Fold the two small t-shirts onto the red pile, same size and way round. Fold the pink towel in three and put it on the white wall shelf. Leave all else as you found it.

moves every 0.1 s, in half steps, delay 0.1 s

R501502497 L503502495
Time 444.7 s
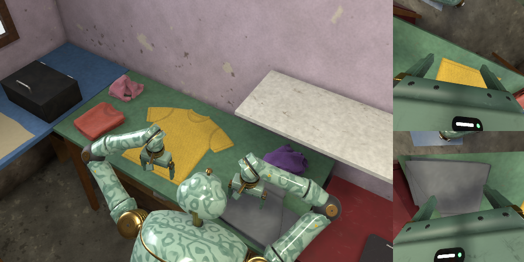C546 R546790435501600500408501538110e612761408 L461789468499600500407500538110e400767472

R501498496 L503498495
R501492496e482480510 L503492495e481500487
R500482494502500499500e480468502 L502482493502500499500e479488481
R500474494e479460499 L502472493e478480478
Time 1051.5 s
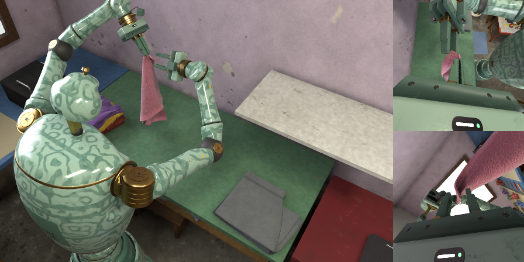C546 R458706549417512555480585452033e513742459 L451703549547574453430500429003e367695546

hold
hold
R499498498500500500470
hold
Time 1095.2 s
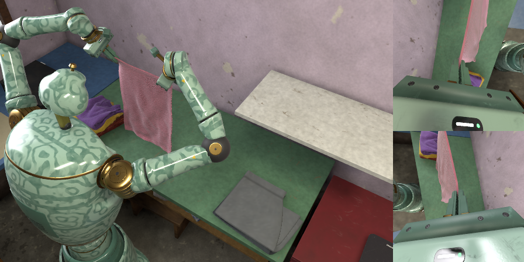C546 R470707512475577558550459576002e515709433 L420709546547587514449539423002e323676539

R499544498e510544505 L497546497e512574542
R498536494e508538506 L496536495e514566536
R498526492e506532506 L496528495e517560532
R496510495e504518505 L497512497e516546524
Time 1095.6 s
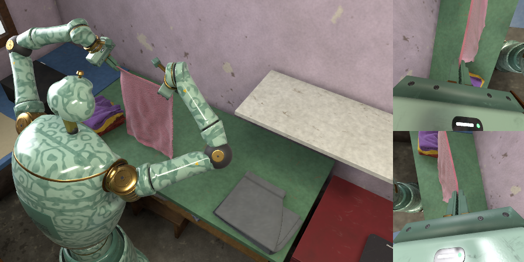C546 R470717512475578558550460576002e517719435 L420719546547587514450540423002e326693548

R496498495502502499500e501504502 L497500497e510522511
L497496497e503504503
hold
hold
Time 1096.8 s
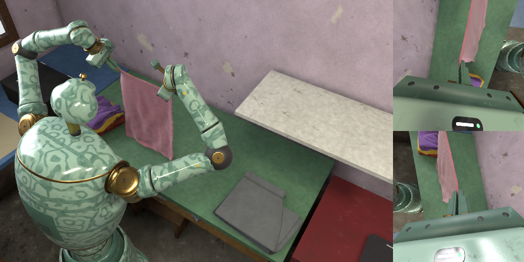C546 R470717511475577559551459576002e518721435 L420719545547587514450540423002e328699552

hold
hold
hold
hold
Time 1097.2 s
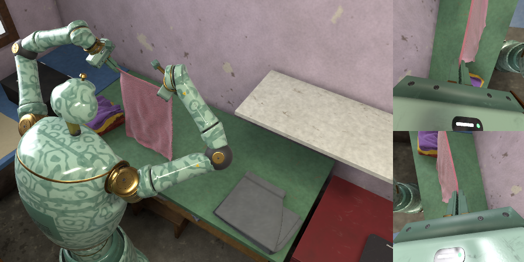C546 R470717511475577559551459576002e518721435 L420719545547587514450540423002e328699552

hold
hold
hold
hold
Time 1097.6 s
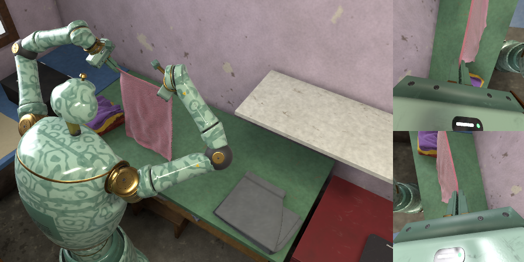C546 R470717511475577559551459576002e518721435 L420719545547587514450540423002e328699552

hold
hold
hold
hold
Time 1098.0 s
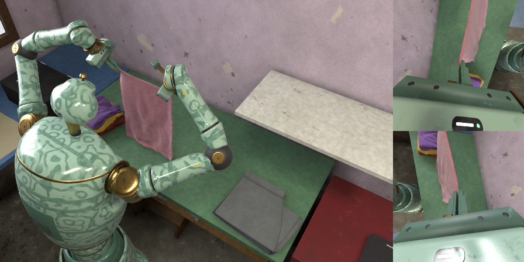C546 R470717511475577559551459576002e518721435 L420719545547587514450540423002e328699552

hold
hold
hold
R504512505494500500500 L501512504500500506500
R508526510488502502500 L508526510497500511500
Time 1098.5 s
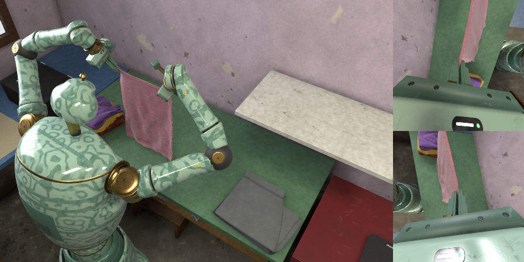C546 R470717511475577559551459576002e518721435 L420719545547587514450540423002e328699552

R514538518485504505500 L514540518496498514500
R519546525483504506500 L519548525495498516500
R523548531484502503500 L523548531494498513500
R524546534488502502500 L524546534494500508500
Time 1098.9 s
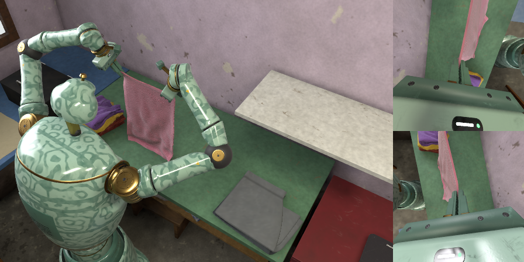C546 R472725516473582550553469579002e518723438 L422728549538592511447531421002e334700554

R525544538492502502500 L525542538493500504500
R527542538492502502500 L526540540493500504500
R529542537492500501500 L526540540493500504500
R527542538492500501500 L526542540495500504500
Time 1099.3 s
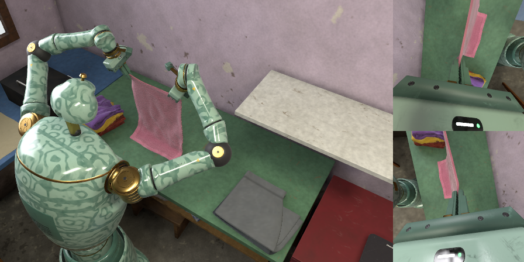C546 R478735524472585544554476581002e518727443 L428738558533594506446524420002e340704557

R527542538 L526542540
R527542538499502498500 L526540540
R529542537499502498500 L525540538
R527544538 L526542540
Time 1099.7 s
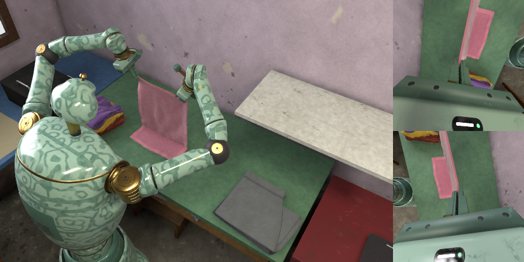C546 R484745533472587541554479581002e517730448 L434747567531595504445521419002e346709560

R527544538499502498500 L526542542
R529542537499502496500 L526542540
R529542537 L526540540
R527542538 L526540540
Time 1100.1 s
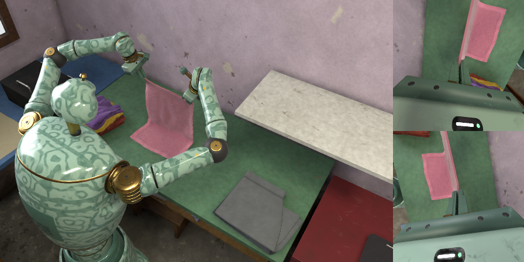C546 R490755542473588540554480581002e516734453 L440757576531595503445521419002e352715562

R527544538499500496500 L526542540
R529542537501500496500 L526542540502500499500
R529542537503502497500 L526542540503500497500
R529542537503502497500 L525542538505500496500
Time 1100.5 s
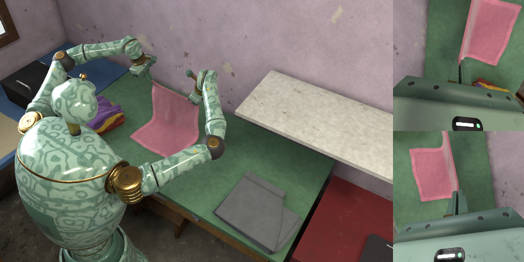C546 R496765551474588540554479582002e513738459 L446767585531595504445521419002e359720563

R529544537503502497500 L526542540
R529544537503500497500 L524542543504500499500
R529544537503500497500 L526542540505500496500
R528542535504502494500 L525542538505498496500
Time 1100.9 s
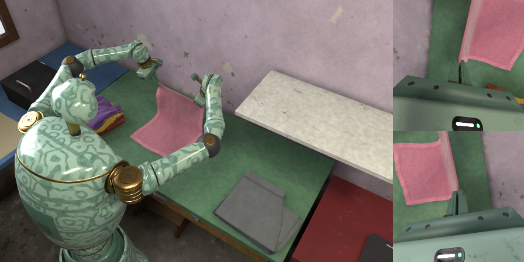C546 R502775559475587542554477581002e510743466 L452777593533594505445524420002e367727563

R525538532 L520536536506498498500
R521532527503502497500 L518532530
R517524520 L514524525504500499500
R513516513501500497500 L507514517
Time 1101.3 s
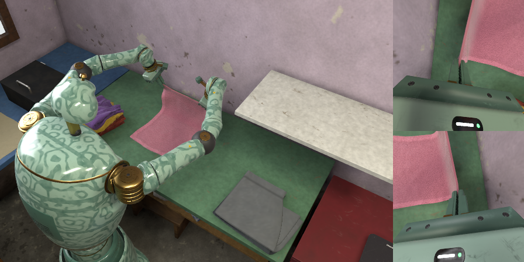C546 R507784567477587544554474580002e505746472 L457786601534594508446527420002e375734562

R508506506 L502504508
R504498501
L498496501
hold
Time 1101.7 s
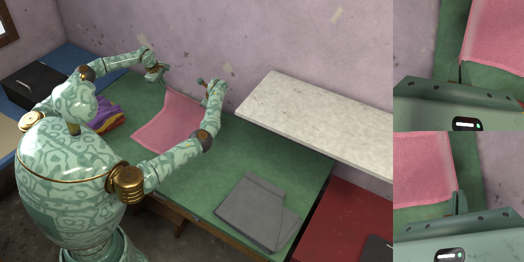C546 R509787569477587544553473580002e503747475 L459789603535593509446528421002e377736561

hold
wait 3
R497502490503502497500 L492502496503500497500
R491510484509502495500 L489510487507500496500
R486518475512502492500 L484520476513498494500
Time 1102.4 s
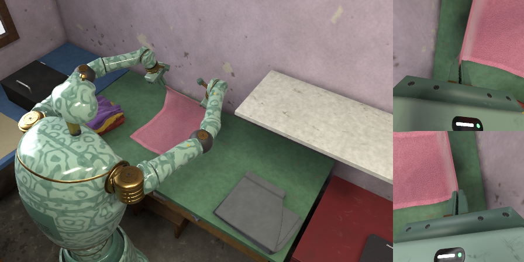C546 R508787569478587545553472580002e504748473 L458790603535593510446529421002e376736561

R484522470514500491500 L482526470516498491500
R481528468514500491500 L479530469514498491500
R479532469514502491500 L479534469512498492500
R480534471512502492500 L480536471513500494500
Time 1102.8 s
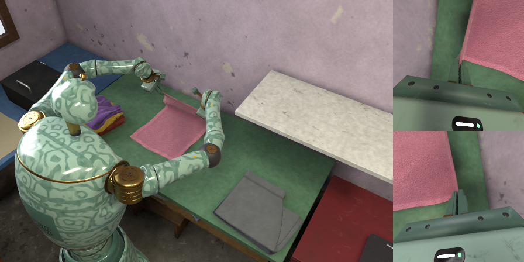C546 R505793563484583553551461576002e512755461 L455796597540589520449540424002e364737566

R480536471510500492500 L481536473511500494500
R483536472510500491500 L481538475511500494500
R483538474510500491500 L482540476511498494500
R481540475508500493500 L484542476511498496500
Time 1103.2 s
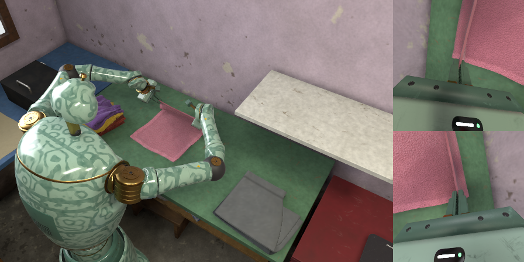C546 R501802557490579560549452572002e515761452 L451804591544585527451548427002e357740568

R483540474508502493500 L484540478510498497500
R486536477506502494500 L488536481510498497500
R486530482504500494500 L489532485508498498500e498512501
R491524486504500494500 L490526489506498498500
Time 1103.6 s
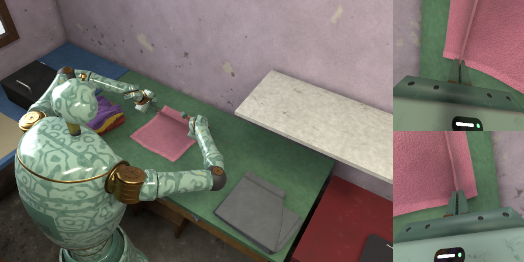C546 R497811552494576565547445569002e516767445 L448813586546582534454555431002e354745568

R495516491 L494516494
R496508495 L497506497503500501500
hold
L500498500502500499500
